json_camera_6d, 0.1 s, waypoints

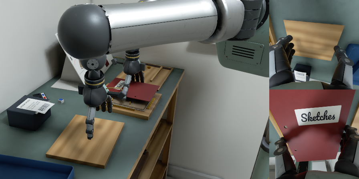R -14 -2 1301, -3 88 48, 34 -44 83, 126, tips 0 -88 137, 23 85 140, 0 84 141, -23 84 141. L -123 101 975, -2 82 57, -23 55 -80, 118, tips 0 69 145, 23 -67 147, 0 -67 147, -23 -67 147. Base. Camera 654, 5 -89 -46
{"right": {"position": [-0.014, -0.002, 1.301], "rotation": [-0.940, -0.184, 0.288, 0.341, -0.440, 0.831], "gripper": 0.126, "thumb": [0.000, -0.088, 0.137], "index": [0.023, 0.085, 0.140], "middle": [0.000, 0.084, 0.141], "ring": [-0.023, 0.084, 0.141]}, "left": {"position": [-0.123, 0.101, 0.975], "rotation": [0.973, 0.148, -0.175, -0.229, 0.554, -0.800], "gripper": 0.118, "thumb": [0.000, 0.069, 0.145], "index": [0.023, -0.067, 0.147], "middle": [0.000, -0.067, 0.147], "ring": [-0.023, -0.067, 0.147]}, "base": [0.000, 0.000, 0.000]}

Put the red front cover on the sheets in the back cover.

{"right": {"position": [-0.032, 0.010, 1.292], "rotation": [-0.942, -0.187, 0.277, 0.333, -0.443, 0.832], "gripper": 0.126, "thumb": [0.000, -0.082, 0.141], "index": [0.023, 0.084, 0.141], "middle": [0.000, 0.080, 0.143], "ring": [-0.023, 0.079, 0.143]}, "left": {"position": [-0.122, 0.100, 0.976], "rotation": [0.972, 0.152, -0.178, -0.233, 0.554, -0.800], "gripper": 0.118, "thumb": [0.000, 0.069, 0.145], "index": [0.023, -0.067, 0.146], "middle": [0.000, -0.067, 0.147], "ring": [-0.023, -0.067, 0.147]}, "base": [0.000, 0.000, 0.000]}
